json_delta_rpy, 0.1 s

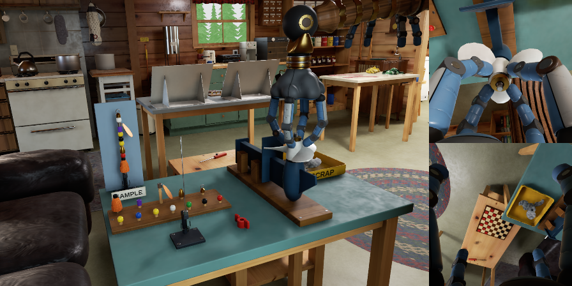R 717 53 423, 0 0 -100, 0 100 0, 195, tips 0 -110 179, 109 0 179, 0 109 179, -109 0 179. L 445 390 193, 0 0 -100, 84 -54 0, 38, tips 0 28 178, 30 -1 178, 0 -30 178, -28 -1 178. Camera -388 605 439, 96 0 -29, -2 -100 -3

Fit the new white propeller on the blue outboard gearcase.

{"left": {"grip": 0.26, "thumb": {"thumb_x": 0.0, "thumb_y": 0.9, "thumb_z": 0.3}}}
